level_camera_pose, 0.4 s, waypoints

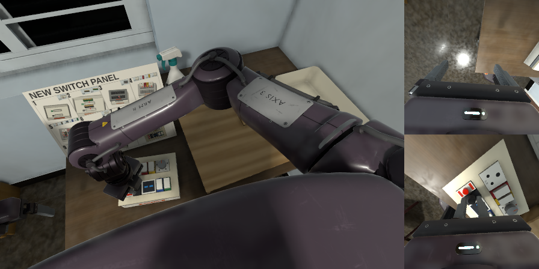R -217 616 156, 0 100 0, 36 0 93, 24. L -487 576 52, 0 100 0, 94 0 34, 110. Base. Head -20 60. Camera 702, 0 87 50, 100 0 0
R446654289500600500536500593024 L378644263500600500594500534110 B500500500 E500500

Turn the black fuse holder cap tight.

R446651289500600500537500593030
